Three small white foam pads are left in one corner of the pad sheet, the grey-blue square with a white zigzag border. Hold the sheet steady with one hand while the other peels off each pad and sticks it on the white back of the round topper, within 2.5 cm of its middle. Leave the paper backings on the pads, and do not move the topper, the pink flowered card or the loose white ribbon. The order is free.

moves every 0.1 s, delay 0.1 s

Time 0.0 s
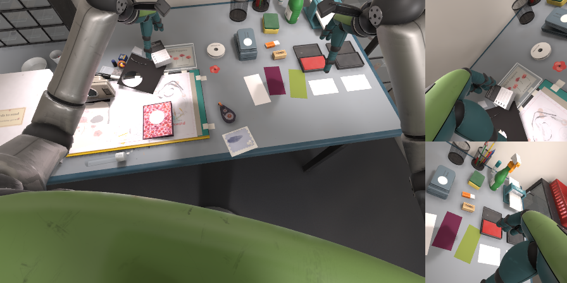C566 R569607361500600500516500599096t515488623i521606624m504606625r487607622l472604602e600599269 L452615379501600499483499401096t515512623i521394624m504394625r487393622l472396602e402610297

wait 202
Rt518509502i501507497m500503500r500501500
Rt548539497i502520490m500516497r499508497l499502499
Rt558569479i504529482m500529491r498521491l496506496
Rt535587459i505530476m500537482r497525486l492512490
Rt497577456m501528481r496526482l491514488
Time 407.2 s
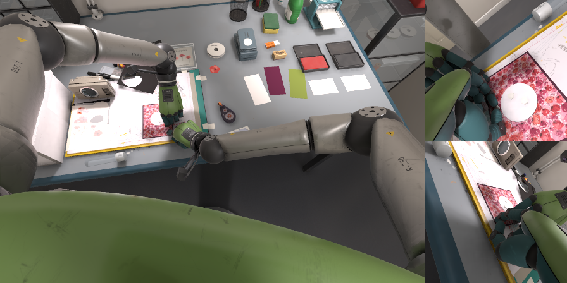C566 R469671322494598519426483565000t532578594i529610621m506540564r490538559l478537555e569592294 L454672346495600496487503599000t517464606i518443608m506457574r490460566l478461559e413571328

Lm500499498r500500498
Ll500500499
Li500501500
hold
hold
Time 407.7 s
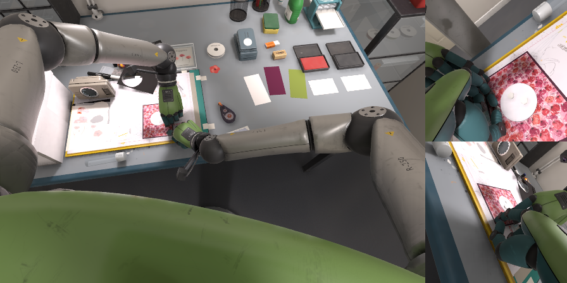C566 R469671322494598519426483565000t532578594i529610621m506540564r490538559l478537555e569592294 L454672346495600496487503599000t517464606i519443607m506456571r490460564l479461557e413571328

hold
Ri500499501
hold
hold
hold
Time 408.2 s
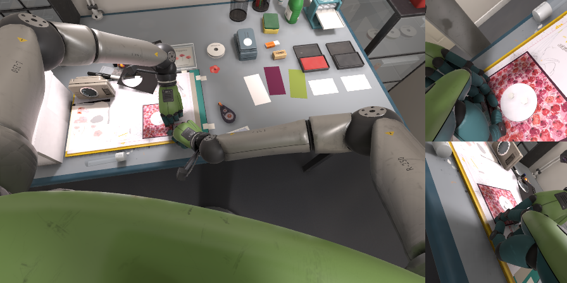C566 R469671322494598519426483565000t532578594i529610622m506540564r490538559l478537555e569592294 L454672346495600496487503599000t517464606i519443607m506456571r490460564l479461557e413571328

hold
hold
hold
hold
hold
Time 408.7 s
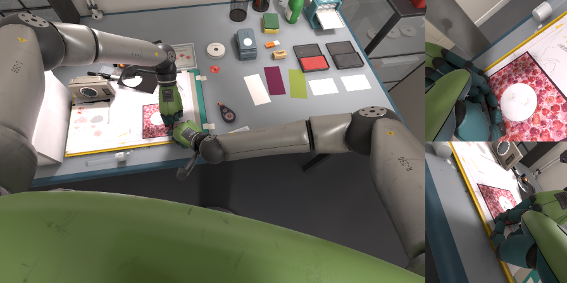C566 R469671322494598519426483565000t532578594i529610622m506540564r490538559l478537555e569592294 L454672346495600496487503599000t517464606i519443607m506456571r490460564l479461557e413571328

hold
Ri501500500 L500500500
hold
Lt500499500
L500499500
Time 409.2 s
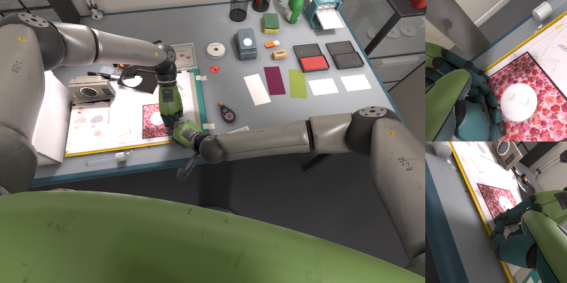C566 R469671322494598519426483565000t532578594i529610622m506540564r490538559l478537555e569592294 L454672346495600496487503599000t517464606i519443607m506456571r490460564l479461557e413571328

hold
hold
Ri500500499
L500499500
Ri500499500
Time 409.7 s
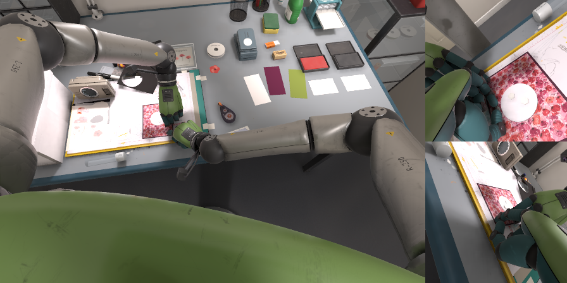C566 R469671322494598519426483565000t532578594i529610621m506540564r490538559l478537555e569592294 L454671346495600496487503599000t517464606i519443607m506456571r490460564l479461557e413571328

hold
Ri500498501
hold
hold
hold
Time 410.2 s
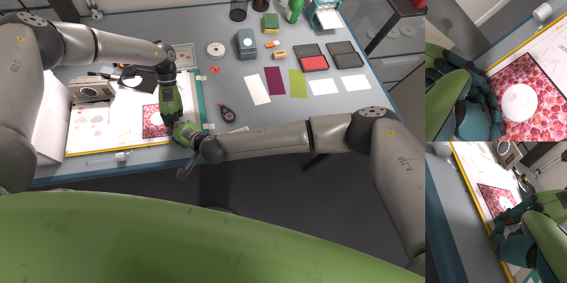C566 R469671322494598519426483565000t532578594i529610621m506540564r490538559l478537555e569592294 L454671346495600496487503599000t517464606i519443607m506456571r490460564l479461557e413571328

hold
hold
hold
hold
hold
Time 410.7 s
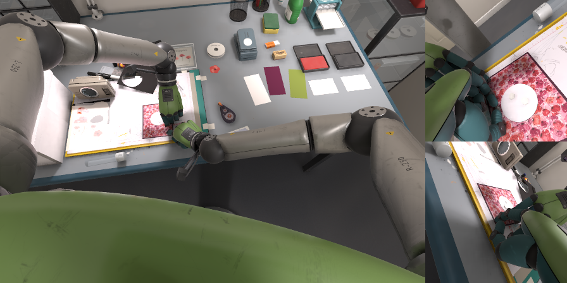C566 R469671322494598519426483565000t532578594i529610621m506540564r490538559l478537555e569592294 L454671346495600496487503599000t517464606i519443607m506456571r490460564l479461557e413571328

Ri499499501
hold
hold
hold
hold
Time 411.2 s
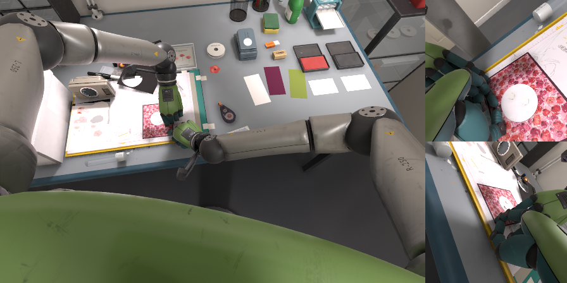C566 R469671322494598519426483565000t532578594i528610622m506540564r490538559l478537555e569592294 L454671346495600496487503599000t517464606i519443607m506456571r490460564l479461557e413571328

Ri500499500
L499499501
L498499501
L498499501
Ri501498501 L497500501
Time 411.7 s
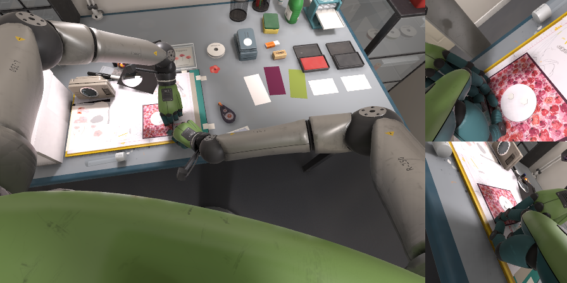C566 R469671322494598519426483565000t532578594i528610621m506540564r490538559l478537555e569592294 L454671346495600496487503599000t517464606i519443607m506456571r490460564l479461557e412570328

L496500502
L495500502
L495500502
L495500502
L495500502
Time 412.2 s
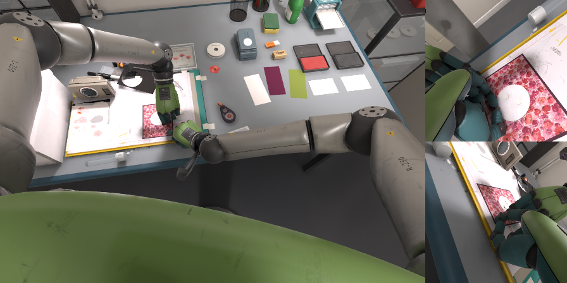C566 R469671322494598519426483565000t532578594i529610622m506540564r490538559l478537555e569592294 L451671347495600496487503599000t517464606i519443607m506456571r490460564l479461557e411570328

Ri500499500 L495500502
L496500502
L496500502
L496500502
L497501502
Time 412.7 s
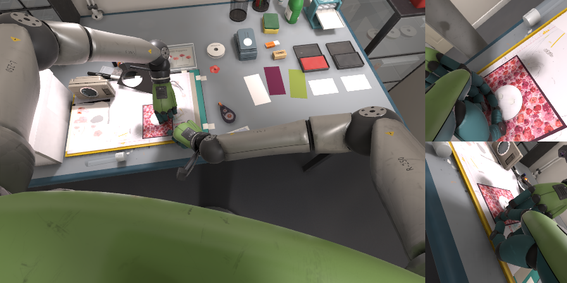C566 R469671322494598519426483565000t532578594i529610621m506540564r490538559l478537555e569592294 L449671348495600496487503599000t517464606i519443607m506456571r490460564l479461557e411570328

Ri499498501 L498501501
hold
L499500501
L500501501
hold
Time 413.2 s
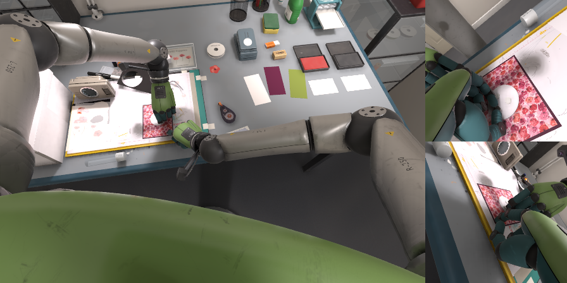C566 R469671322494598519426483565000t532578594i528610621m506540564r490538559l478537555e569592294 L448671349495600496487503599000t517464606i519443607m506456571r490460564l479461557e410570328

hold
hold
Ri500498501
hold
hold
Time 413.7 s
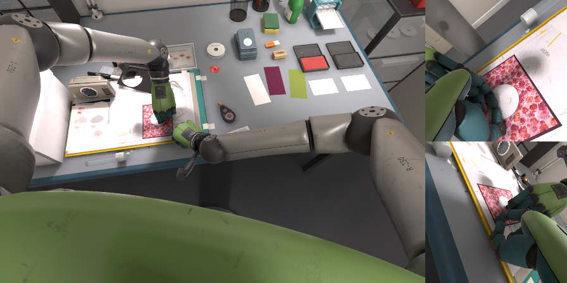C566 R469671322494598519426483565000t532578594i528610622m506540564r490538559l478537555e569592294 L448671349495600496487503599000t517464606i519443607m506456571r490460564l479461557e411571328

Ri501499500
hold
hold
hold
hold
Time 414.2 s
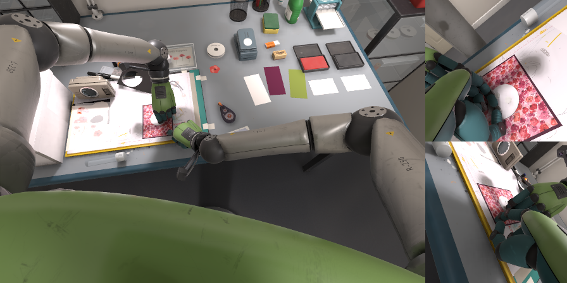C566 R469671322494598519426483565000t532578594i529610621m506540564r490538559l478537555e569592294 L448671349495600496487503599000t517464606i519443607m506456571r490460564l479461557e411571328

hold
Ri500498501
hold
hold
hold
